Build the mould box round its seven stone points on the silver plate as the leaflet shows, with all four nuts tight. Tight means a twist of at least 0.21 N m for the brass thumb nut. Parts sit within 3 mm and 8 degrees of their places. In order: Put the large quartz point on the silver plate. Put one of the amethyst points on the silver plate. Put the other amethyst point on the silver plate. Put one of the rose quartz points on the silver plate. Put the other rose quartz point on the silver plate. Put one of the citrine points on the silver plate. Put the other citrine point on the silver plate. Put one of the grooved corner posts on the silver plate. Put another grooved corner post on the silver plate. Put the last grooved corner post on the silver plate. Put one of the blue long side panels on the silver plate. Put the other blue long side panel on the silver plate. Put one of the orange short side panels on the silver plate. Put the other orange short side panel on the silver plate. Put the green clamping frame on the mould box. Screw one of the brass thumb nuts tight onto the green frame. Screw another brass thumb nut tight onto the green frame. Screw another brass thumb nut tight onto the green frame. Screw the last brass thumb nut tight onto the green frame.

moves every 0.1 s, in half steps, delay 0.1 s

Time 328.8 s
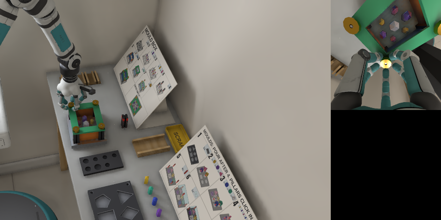C547 R447807532500600500408500462035t500475646i525492646m515521647r485520646l476492646e418654497

R499498497500466500500
hold
R499498497502500501500
hold
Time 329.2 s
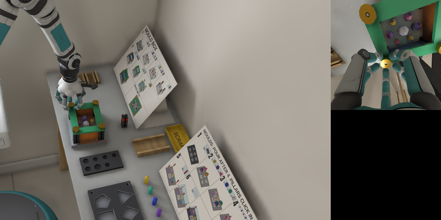C547 R447807532500600500420500440035t500475646i525492646m515521647r485520646l476492646e418654497

R499498497500500500500
hold
hold
Rt500503500i496501500m498497500r502498500l503501500
R499498497500502500500t500504500i495501500m497496500r503497500l504501500
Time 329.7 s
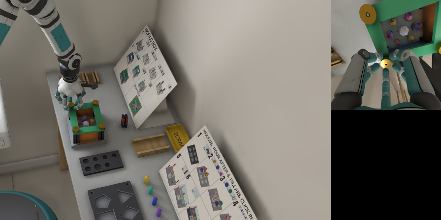C547 R447807532500600500420500440035t500475646i525492646m515521647r485520646l476492646e418654497

Rt500504500m497496500r503497500l504501500
R499498497500504500500t500505500i495501500m497496500r502496500l504501500
R499498497500516500500t500504500i499500500m497496500r502496500l504502500
R499498497500532500500m497496500r502496500l504502500
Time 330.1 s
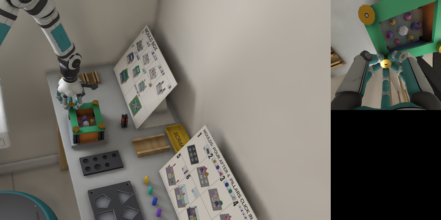C547 R447807532500600500418500443025t500480647i520493647m512517647r488517646l480493647e418654497

R499500497500558500500t500499500m500499500r503496500l501500500
R499500497500586500500t500504498i494502498m496496497r502497498l504501498
R499500497500602500500t500508496i489504495m493492494r505493495l509502495
R499500497500604500500t500512494i485506492m490488491r507490492l514503492
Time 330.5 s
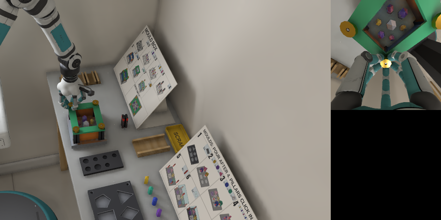C547 R447807532500600500400500490023t500480647i520493647m512515647r489515647l481495647e418654497

R499498497500602500500i486505493m490489492l514503492
R497498496501602498500t500510495r507490493
R497498496501602498500i487503493l514502493
R497498496500600500500
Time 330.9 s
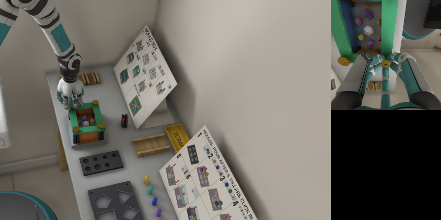C547 R447808532500600500422500562021t500481646i518494646m511515646r489514646l481495646e418654497

R499498497500602500500
R499498497500602500500
R497498496500602500500
R497498496502602501500
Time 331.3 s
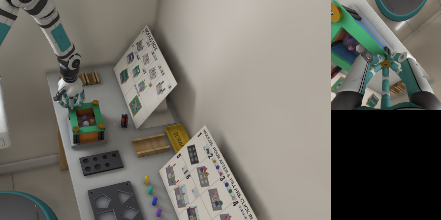C547 R448808532501600500487500599021t500481646i518494646m511515646r489514646l481495646e418654497

R497498496502602501500
R497498496500602500500
R496498498500602500500
R496498498500602500500i487501494r509490493l515501492
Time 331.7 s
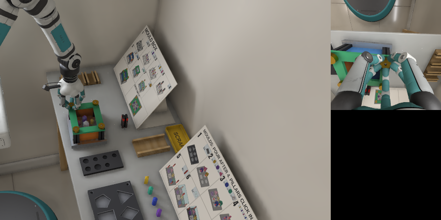C547 R448808532501600500559500580021t500481646i518495646m511515646r489515646l481495646e418654497

R497498496500602500500
R497498496500602500500
R496498498502604501500
R496498498502606501500
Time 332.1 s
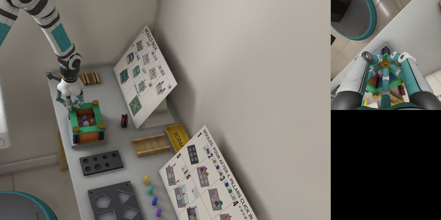C547 R448808532500600500600500506021t500481646i518494646m511515646r489515646l481495646e418654497

R496498498500608500500
R496498498500608500500
R496498498500606500500
R496498498500606500500
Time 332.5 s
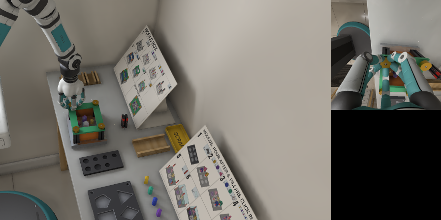C547 R448808532500600500580500440021t500481646i518494646m511515646r489515646l482495646e418654497

R496498498500608500500
R496498498500608500500
R498498499500606500500
R498498499500606500500m489490493l515500493
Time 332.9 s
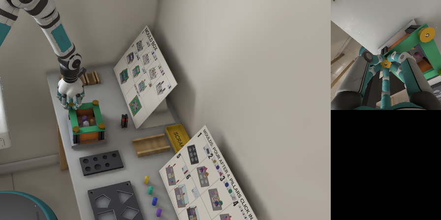C547 R448808532500600500512500401021t500481646i519494647m512515646r490515646l482495646e418654497

R498498499500602500500
R498498499500568500500
hold
hold
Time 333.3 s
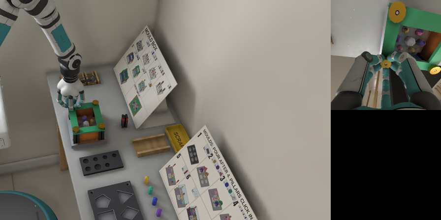C547 R447808532500600499454499411021t500481646i519494647m511515647r489515646l482495646e418654497

hold
Rt500505497i492501496m494495496r504495496l508500496
R498498499500496500500t500501500i499500500m499499500r500499500l501500500
R498498499500488500500t500499500i501500500m500501500r500501500l499500500
R498498499502476501500m500501500r500501500
R498500499502444501500t500499499i500499499m500501499r500501499l499500499
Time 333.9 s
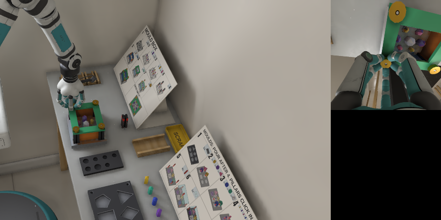C547 R447808532500600499457499410024t500480647i520494647m512516647r489515646l481494647e418654497

R499500497500412500500i500499500m501500500
R499498497500398500500t500495500i503497499m503503499r498504500l496498500
R499498497500396500500t500495500m504504499r497505500
R499498497502396501500i503499500m504504499r497504501l496498501
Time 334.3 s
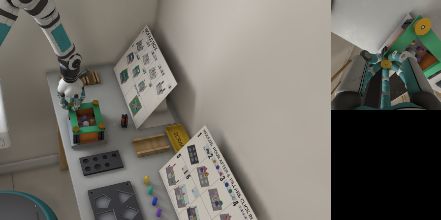C547 R447808532500600499513499401027t500478646i521493647m513518647r488517646l480494646e418654497

R498498499502398501500t500499500m502502500
R499498497500398500500
R499498497500396500500m499500500
R499498497500396500500
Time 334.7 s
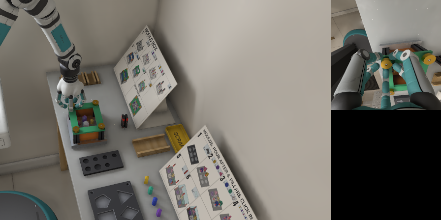C547 R447808532500600499579500438036t500474646i524492647m516521646r485521646l476492647e418654497

R499498497500396500500m499500500
R499498497500396500500
R499498497502398501500
R499498497502398501500
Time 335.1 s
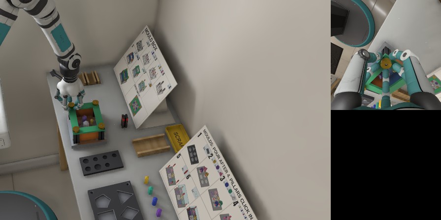C547 R447808532500600499599500512036t500474646i524492647m515521646r485521646l476492647e418654497

R499498497500396500500
R498498499500396500500
R498498499500398500500
R499498497500398500500
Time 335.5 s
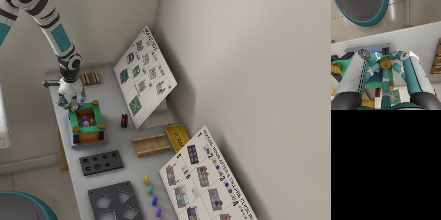C547 R447808532500600500554500584036t500474646i524492647m515521646r485521646l476492647e418654497

R499498497500396500500
R499498497500396500500
R499498497500396500500
R499498497500396500500
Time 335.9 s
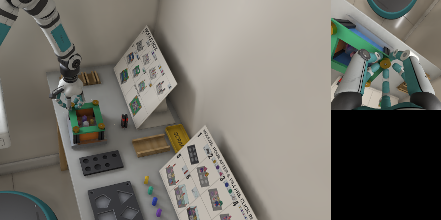C547 R447808532500600500489500599036t500474646i524492647m515521646r485521646l476492647e418654497

R499498497500398500500
R499498497500398500500
R499498497502396501500
R499498497502396501500
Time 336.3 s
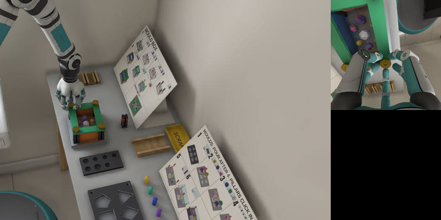C547 R447808532500600500417500555036t500474646i524492647m515521646r485521646l476492647e418654497

R499498497501398498500
R499498497501396498500
R498498499500396500500
R499498497500398500500
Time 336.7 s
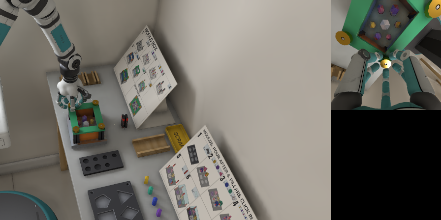C547 R447808532500600500400500490036t500474646i524492647m515521646r485521646l476492647e418654497

R499500497500424500500
R499498497500466500500
hold
hold
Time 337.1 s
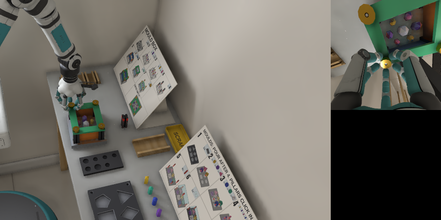C547 R447808532500600500420500440036t500474646i524492647m515521646r485521646l476492647e418654497

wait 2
R499500497
hold
R499500497
hold
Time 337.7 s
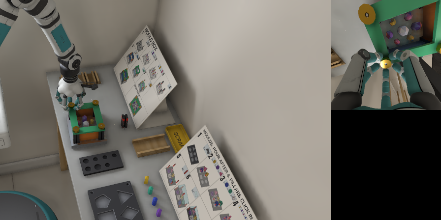C547 R447808532500600500419500441036t500474646i524492647m515521646r485521646l476492647e418654497

hold
Ri499500500m501500500
Rt500503500i496501500m499498500r502497500l504501500
Rt500504500i495502500m498497500r503496500l505501500
R498498499500502500500t500504500i495502500
R498498499500506500500t500505500i495502500m498497500r503496500l505502500
R499498497500522500500t500504500i499500499m498497500r503496500l505502500
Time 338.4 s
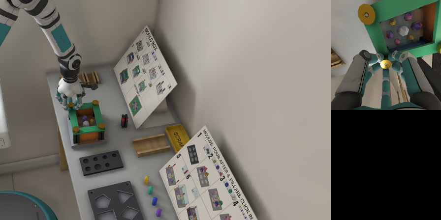C547 R447808532500600500419500441029t500478646i521493647m514519646r487518647l480493647e418654497

R499498497500542500500t500499500i499500499m498497500r503496500l505502500
R497500496500570500500t500499500m497497501r500499500l501500500
R497500496500594500500m499499500
R499500497500602500500t500506498i494503497m497497497r504494496l507502496
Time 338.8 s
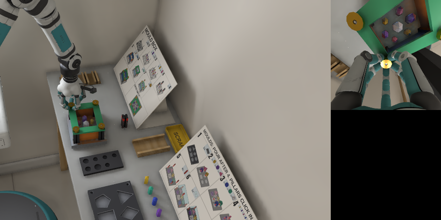C547 R447808532500600500405500470025t500478647i521492647m512516647r489516648l482495648e418654497

R499498497501602498500t500509496i488505494m494493494r507490494l513503493
R499498497501602498500t500512495i485505492m492490493r509487492l517504491
R499498497500602500500t500510495l517503491
R497498496500602500500r508489493
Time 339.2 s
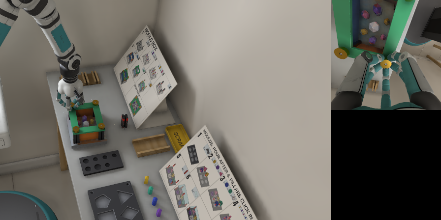C547 R447808532500600500410500544022t500480646i519494646m511515646r490514646l482496647e418654497

R497498496500602500500l516502492
R497498496500602500500
R497498496500602500500
R497498496502602501500
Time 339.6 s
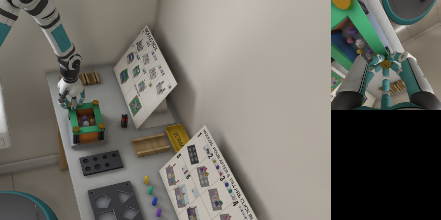C547 R448808532501600500466500594021t500481646i519494646m511515646r490514646l482496647e418654497

R496498495502602501500
R496498495500602500500
R496498498499602502500t500510495i487503493m492492494l517501491
R496498498499600502500
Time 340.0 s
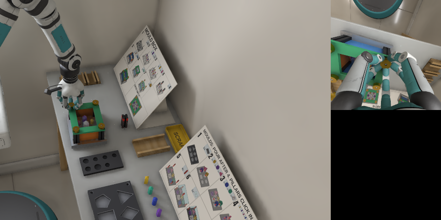C547 R448808532501600500550500587021t500481646i519494646m511515646r490514646l482497647e418654497

R496498498500600500500
R495498497500602500500
R496498498502604501500
R496498498500606500500
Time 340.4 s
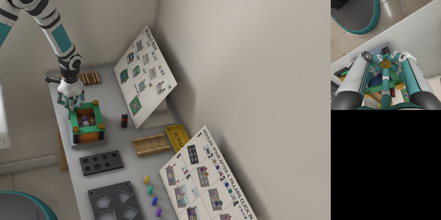C547 R448808532500600499593500537021t500481646i519494646m511515646r489514646l482497647e418654498

R496498500500608500500
R496498500501608498500
R498498499501606498500i486502493r510488492l517500491
R498498499502606501500
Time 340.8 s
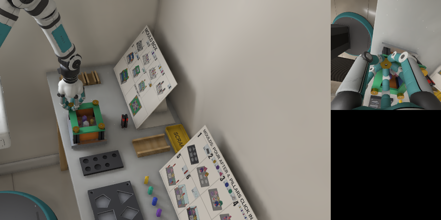C547 R448809532500600499587499450021t500481646i519495646m511516646r490515646l482497647e418654498

R497498501502606501500
R497498501500606500500
R498498499500608500500
R498498499501608498500
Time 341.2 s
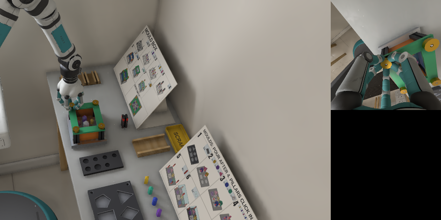C547 R447809532499600499524500403021t500481646i519494646m512516646r490515646l483497647e418654498

R498498499501606498500
R498498499500590500500
R500498500500550500500i486502493m491493495l516500492
hold
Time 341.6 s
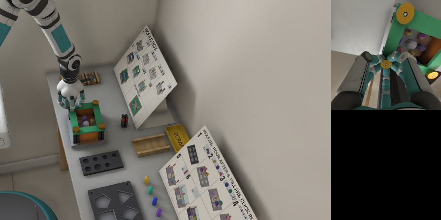C547 R447809532500600500460500408021t500481646i519494646m512515646r491514646l483497646e418654498

Rt500507496i489501495m493496497r506491494l513498494
Rt500508496i488501495m492495496r507490494l514499494
Rt500505498i493501497m495497498r504494497l508499497
Rt500501499i499500499m499499499r501499499l502500499
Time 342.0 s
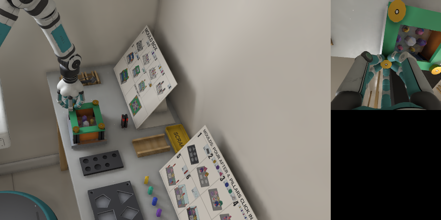C547 R447809532500600500454500411022t500481646i519494646m512516646r490514646l483496647e418654498

R499498497500494500500t500499500i500500499m501500500r500501500l500500499
R499498497500486500500i501500500m501500500l499500500
R498498499502466501500t500499500m501501500r500501500
R499498497502434501500i501499500l499500500
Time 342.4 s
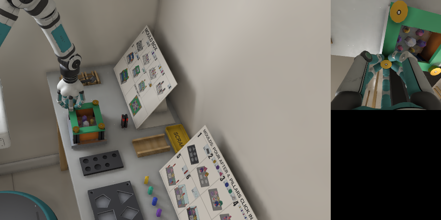C547 R447808532500600499459499409025t500479647i521494646m513517646r489516647l481496647e418654498

R499498497500408500500t500496500i503498500m502503500r498503500l496499500
R499498497500398500500r498504499
R499498497500396500500i502499500
R499498497500396500500l497498500
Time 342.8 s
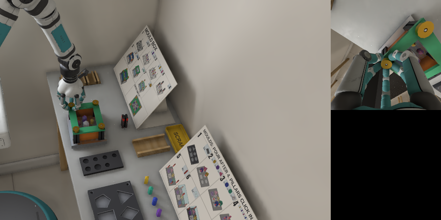C547 R447808532500600500519500402030t500476646i524493647m514519646r488518647l479496647e418654498

R499498497500396500500r498501500l498498500
R499498497502396501500t500499500l498498500
R499498497502396501500l499498500
R499498497500396500500
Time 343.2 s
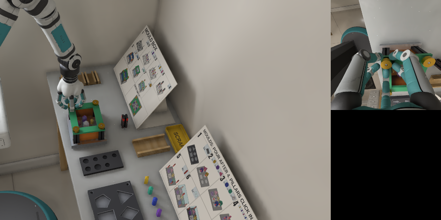C547 R447808532500600500583500444034t500475646i524492647m515520647r486520646l476494647e418654497

R499500497500396500500m500501500
R498500499500398500500
R499498497500398500500
R499498497500396500500
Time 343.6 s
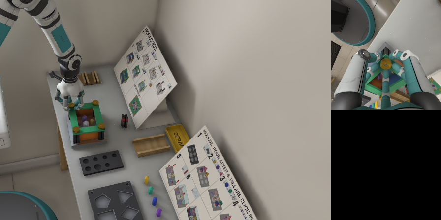C547 R447809532500600500598500518035t500475647i524492647m515520647r485520646l476492647e418654498

R499498497500396500500
R499498497500396500500
R499498497500396500500
R499498497500396500500
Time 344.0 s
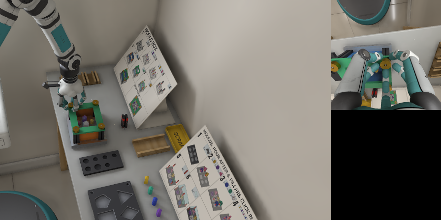C547 R447809532500600500557500582035t500475647i524492647m515521647r485520646l476492647e418654498

R498498499500396500500
R498498499500396500500
R499498497500396500500
R499498497500398500500
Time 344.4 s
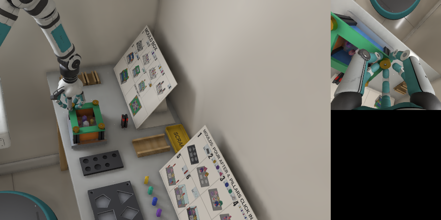C547 R447808532500600500472500596035t500475647i524492647m515521647r485520646l476492647e418654498

R499498497500398500500
R499498497500396500500
R499498497500396500500
R499498497500396500500
